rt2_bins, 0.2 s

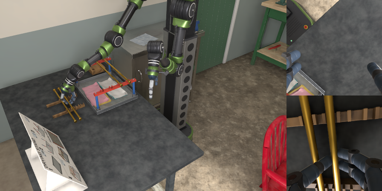R 756 -107 829, 12 0 -99, -99 1 -12, 6, tips 0 -11 145, 12 13 147, -12 12 147. L 404 375 1077, 0 0 -100, 71 71 0, 113, tips 0 66 146, 12 -64 146, -12 -64 147. Base. Camera 1105 1302 1918, -45 -66 -61, -82 57 0

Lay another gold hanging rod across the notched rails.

0 127 127 131 128 128 128 255 128 128 128 128 128 128 128 128 128 128 128 128 128 128 128 27 128 128 128 128 128 128 128 128 128 128 128 128
